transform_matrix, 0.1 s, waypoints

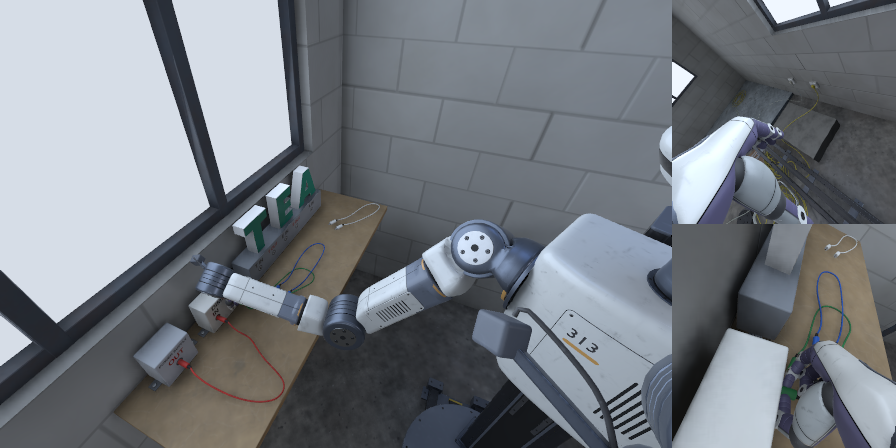R 411 -686 831, 25 -13 -96, -94 -26 -21, 0, tips 16 35 105, 19 56 107, 7 45 62, -11 43 56, -22 42 51. L 451 -12 1244, 0 0 -100, -100 0 0, 96, tips 15 12 123, 21 -106 124, 4 -106 125, -13 -107 122, -28 -104 102. Base. Camera 517 -78 1593, -47 -61 -64, -79 61 0
right matrix: 0.226 -0.941 0.252 0.411 -0.955 -0.265 -0.132 -0.686 0.191 -0.211 -0.959 0.831; gripper: 0.000; thumb: 0.016 0.035 0.105; index: 0.019 0.056 0.107; middle: 0.007 0.045 0.062; ring: -0.011 0.043 0.056; little: -0.022 0.042 0.051
left matrix: 0.001 -1.000 0.000 0.451 -1.000 -0.001 -0.002 -0.012 0.002 0.000 -1.000 1.244; gripper: 0.096; thumb: 0.015 0.012 0.123; index: 0.021 -0.106 0.124; middle: 0.004 -0.106 0.125; ring: -0.013 -0.107 0.122; little: -0.028 -0.104 0.102
base: 0.000 0.000 0.000

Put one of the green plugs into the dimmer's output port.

right matrix: 0.245 -0.936 0.253 0.415 -0.949 -0.285 -0.133 -0.695 0.197 -0.208 -0.958 0.831; thumb: 0.023 0.061 0.088; index: 0.025 0.033 0.089; ring: -0.010 0.042 0.056
left matrix: 0.001 -1.000 -0.001 0.451 -1.000 -0.001 -0.001 -0.013 0.001 0.001 -1.000 1.243
